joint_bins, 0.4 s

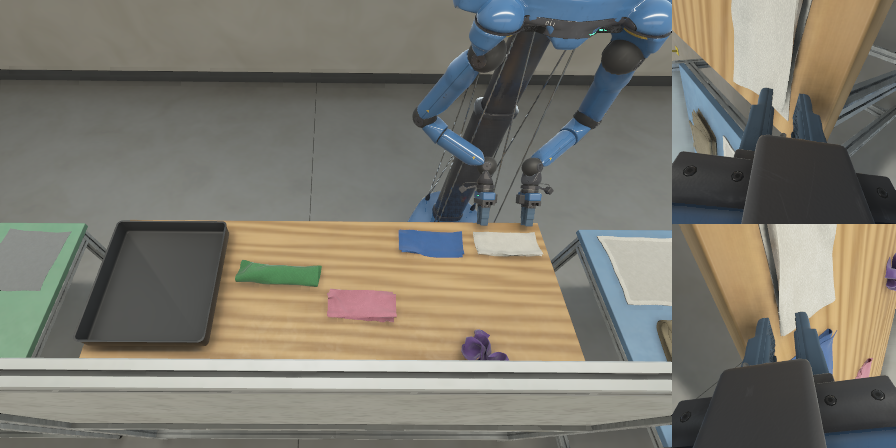R joints -51 -30 112 -44 -56 -23, 347 -89 37, 74 0 -67, 67 1 74, 22. L joints -51 -30 112 -44 -56 -22, 348 91 38, 75 0 -67, -67 -1 -75, 22. Torso joints 786. Base. Camera 1162 -681 1278, -54 0 -84, -1 100 1

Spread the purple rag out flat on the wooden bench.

148 131 167 175 92 70 77 147 132 166 175 90 68 76 128 128 128 128
